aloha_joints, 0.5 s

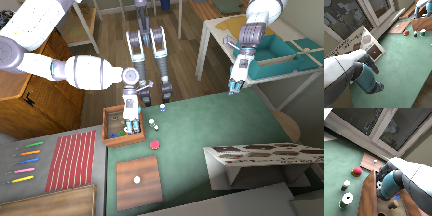R joints 87 45 -112 125 6 -89 114, 570 -147 82, 21 -8 -97, 94 -25 22, 21, tips 22 37 153, 34 76 154, 9 81 154. L joints 26 86 -36 128 49 -37 31, 504 363 163, 0 0 -100, -91 42 0, 21, tips 21 -29 154, 22 -87 155, 9 -55 93. Torso joints 507. Base. Camera 939 -33 745, -56 5 -83, 18 98 -7
[0.458, 1.500, -0.621, 2.234, 0.856, -0.640, 0.535, 0.18, 0.021, -0.029, 0.154, 0.022, -0.087, 0.155, 0.009, -0.055, 0.093, 1.516, 0.788, -1.963, 2.175, 0.099, -1.546, 1.981, 0.17, 0.022, 0.037, 0.153, 0.034, 0.076, 0.154, 0.009, 0.081, 0.154, 0.507, 0.000, 0.000, 0.000]

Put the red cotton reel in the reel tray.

[0.458, 1.501, -0.621, 2.234, 0.856, -0.640, 0.536, 0.17, 0.021, -0.029, 0.154, 0.022, -0.087, 0.155, 0.009, -0.055, 0.093, 1.516, 0.787, -1.962, 2.175, 0.100, -1.547, 1.981, 0.21, 0.022, 0.035, 0.153, 0.034, 0.078, 0.154, 0.009, 0.083, 0.154, 0.507, 0.000, 0.000, 0.000]
